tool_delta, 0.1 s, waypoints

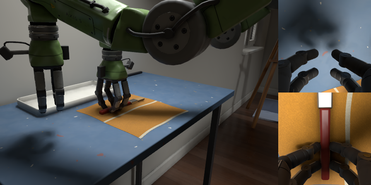R -76 272 708, 0 100 0, 77 -1 -64, 11, tips 18 -12 146, 18 15 146, -18 14 146, -18 -13 146. L -202 201 528, 0 100 0, -41 0 91, 21, tips 18 19 147, 18 -18 147, -18 -18 147, -18 18 147. Base. Camera 1148, 1 30 95, 100 -3 0

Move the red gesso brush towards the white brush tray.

R500501498500500500489t500503498i500494498m500495498r500505498 L500500500500500500501t500500500i500500500m500500500r500500500 B500500500
